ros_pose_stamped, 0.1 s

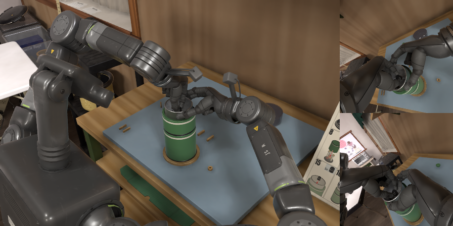R 446 -9 197, -58 72 -38, 78 62 -1, 71, tips 15 5 124, 23 91 125, 7 90 125, -10 43 56, -22 42 51. L 436 0 193, 0 0 -100, -91 -40 0, 2, tips 15 -36 124, 16 -62 125, 7 -45 69, -10 -41 62, -21 -41 56. Base. Camera -84 -587 745, 52 62 -59, 74 -67 -6
right_pose: {position: {x: 0.4457, y: -0.0092, z: 0.1966}, orientation: {x: -0.362, y: -0.748, z: -0.240, w: 0.503}}
right_gripper: {position: 0.0710}
right_thumb: {thumb_x: 0.0154, thumb_y: 0.0046, thumb_z: 0.1244}
right_index: {index_x: 0.0233, index_y: 0.0912, index_z: 0.1252}
right_middle: {middle_x: 0.0065, middle_y: 0.0900, middle_z: 0.1251}
right_ring: {ring_x: -0.0098, ring_y: 0.0432, ring_z: 0.0560}
right_little: {little_x: -0.0220, little_y: 0.0420, little_z: 0.0507}
left_pose: {position: {x: 0.4361, y: -0.0001, z: 0.1932}, orientation: {x: -0.838, y: 0.545, z: 0.000, w: 0.002}}
left_gripper: {position: 0.0022}
left_thumb: {thumb_x: 0.0147, thumb_y: -0.0363, thumb_z: 0.1243}
left_index: {index_x: 0.0160, index_y: -0.0620, index_z: 0.1254}
left_middle: {middle_x: 0.0070, middle_y: -0.0449, middle_z: 0.0693}
left_ring: {ring_x: -0.0098, ring_y: -0.0412, ring_z: 0.0621}
left_little: {little_x: -0.0213, little_y: -0.0407, little_z: 0.0561}
base: {forward: 0.0000, left: 0.0000, turn_left: 0.000}

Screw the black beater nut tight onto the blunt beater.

right_pose: {position: {x: 0.4459, y: -0.0093, z: 0.1966}, orientation: {x: -0.362, y: -0.748, z: -0.239, w: 0.503}}
right_gripper: {position: 0.0562}
right_thumb: {thumb_x: 0.0156, thumb_y: 0.0239, thumb_z: 0.1234}
right_index: {index_x: 0.0220, index_y: 0.0805, index_z: 0.1254}
right_middle: {middle_x: 0.0068, middle_y: 0.0811, middle_z: 0.1242}
right_ring: {ring_x: -0.0099, ring_y: 0.0435, ring_z: 0.0560}
right_little: {little_x: -0.0216, little_y: 0.0420, little_z: 0.0506}
left_pose: {position: {x: 0.4358, y: 0.0003, z: 0.1928}, orientation: {x: -0.838, y: 0.546, z: 0.000, w: 0.002}}
left_gripper: {position: 0.0000}
left_thumb: {thumb_x: 0.0128, thumb_y: -0.0488, thumb_z: 0.1203}
left_index: {index_x: 0.0190, index_y: -0.0490, index_z: 0.1213}
left_middle: {middle_x: 0.0069, middle_y: -0.0449, middle_z: 0.0686}
left_ring: {ring_x: -0.0099, ring_y: -0.0412, ring_z: 0.0618}
left_little: {little_x: -0.0218, little_y: -0.0407, little_z: 0.0562}
base: {forward: 0.0002, left: -0.0001, turn_left: 0.000}
